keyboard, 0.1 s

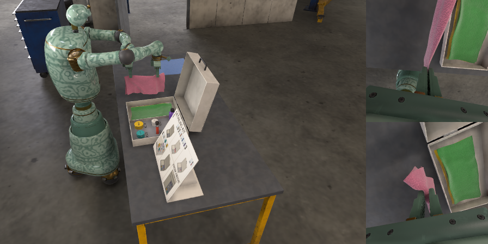R -168 939 1753, -1 100 0, 11 0 -99, 11. L -357 936 1732, 0 100 0, 11 0 -99, 2. Base. Camera 1160, 1 61 79, 100 -1 0

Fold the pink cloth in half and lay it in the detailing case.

R> x4 L> x2 B -2 -20 0.5
